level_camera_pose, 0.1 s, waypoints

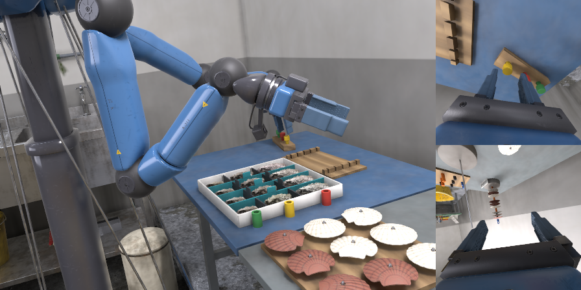R 201 175 710, 86 43 -29, 32 0 95, 94. L 230 414 1630, 17 98 11, -54 0 84, 46. Base. Camera 501, -3 26 96, 99 13 0
R550544428586543471532500595094 L558604657517598511446500584046 B500500500

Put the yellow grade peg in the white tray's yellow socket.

R550544428585544471532500595094 L558606657
